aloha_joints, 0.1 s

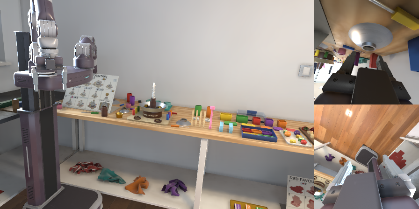R joints 46 0 26 112 0 42 0, 275 -407 1137, 0 0 -100, -71 -70 0, 94. L joints 112 70 28 54 -120 -54 -145, 41 655 866, 68 18 -71, -26 97 0, 64. Torso joints 829. Base. Camera 922 -1208 1337, -24 94 -25, 96 26 6
[1.954, 1.224, 0.488, 0.950, -2.093, -0.940, -2.534, 0.68, 0.796, 0.004, 0.452, 1.953, 0.005, 0.736, -0.004, 1.00, 0.829, 0.000, 0.000, 0.000]

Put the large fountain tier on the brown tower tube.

[1.943, 1.253, 0.486, 0.928, -2.077, -0.930, -2.545, 0.68, 0.796, 0.004, 0.452, 1.953, 0.005, 0.736, -0.004, 1.00, 0.829, 0.000, 0.000, 0.000]
